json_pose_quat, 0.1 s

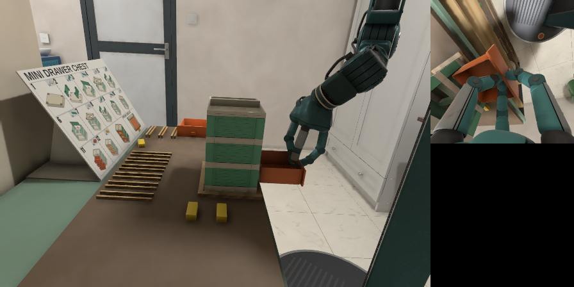R 154 213 80, 13 12 -98, -93 36 -8, 1, tips 0 -5 152, 13 8 151, -6 3 152. Base. Camera -42 783 345, 57 -73 -38, -77 -63 5
{"arm": {"position": [0.154, 0.213, 0.080], "rotation": [0.090, -0.564, 0.821, 0.013], "gripper": 0.001, "thumb": [0.000, -0.005, 0.152], "index": [0.013, 0.008, 0.151], "middle": [-0.006, 0.003, 0.152]}, "base": [0.000, 0.000, 0.000]}

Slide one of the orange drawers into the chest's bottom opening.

{"arm": {"position": [0.159, 0.216, 0.080], "rotation": [0.097, -0.570, 0.816, 0.018], "gripper": 0.026, "thumb": [0.000, 0.020, 0.134], "index": [-0.014, -0.008, 0.130], "middle": [0.024, -0.014, 0.125]}}
